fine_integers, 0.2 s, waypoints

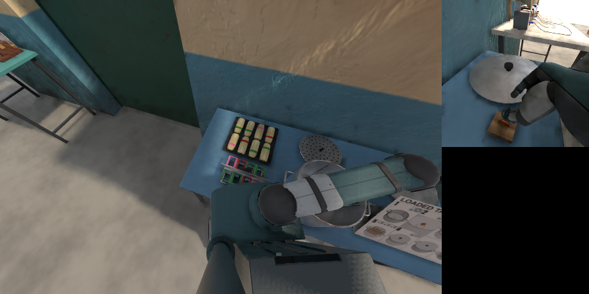R 217 -743 114, 50 -26 -83, -46 -89 0, 14, tips 15 27 124, 16 67 125, 6 43 75. Base. Head -3 61. Camera 5 170 895, 48 -2 -88, -4 -100 0
21746,-74336,11441,27917,-6812,8617,1379,1518,2650,12404,1570,6716,12507,616,4343,7475,0,0,0,-436,10666

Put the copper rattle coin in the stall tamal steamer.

22046,-74236,8412,28119,-6623,8517,1411,1525,2619,12411,1557,6747,12511,612,4339,7480,-3,0,2,-436,10666
